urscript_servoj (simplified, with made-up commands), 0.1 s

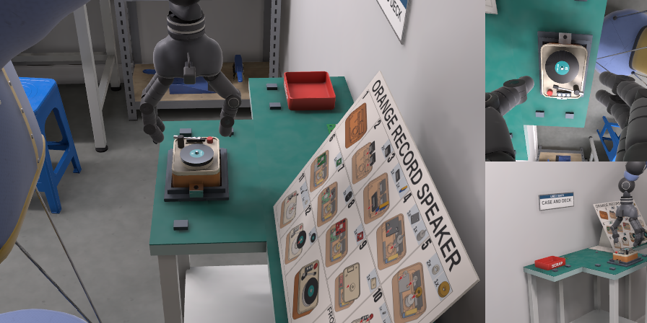R joints 131 18 -107 135 -59 25 28, 465 22 907, 0 0 -100, -100 0 0, 95, tips 0 -60 176, 15 58 178, -15 58 178. Torso joints 482. Camera 510 -900 1505, 4 81 -59, 100 -5 0
servoj([2.2939, 0.3179, -1.8711, 2.3625, -1.0353, 0.4381, 0.4872])
rq_move(96)
set_thumb([0.000, -0.060, 0.176])
set_index([0.015, 0.058, 0.178])
set_middle([-0.015, 0.058, 0.178])
set_torso([0.482])

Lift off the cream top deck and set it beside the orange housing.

servoj([2.2572, 0.3088, -1.9083, 2.3650, -1.0282, 0.3761, 0.4758])
